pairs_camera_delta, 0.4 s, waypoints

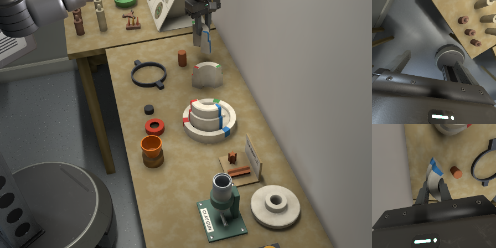R 58 -318 1515, 4 70 71, -84 41 -35, 24. L -627 -642 1658, 4 70 71, 75 45 -49, 110. Base. Camera 1745, -4 -70 -71

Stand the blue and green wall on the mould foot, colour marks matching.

R: position x=+14 y=+37 z=-88 rotation rx=+0.2 ry=+4.3 rz=+4.6 grip=-24 | L: position x=+0 y=+0 z=-1 rotation rx=+0.1 ry=+0.0 rz=+0.0 | base forward=+0 left=+0 turn_left=+0.0
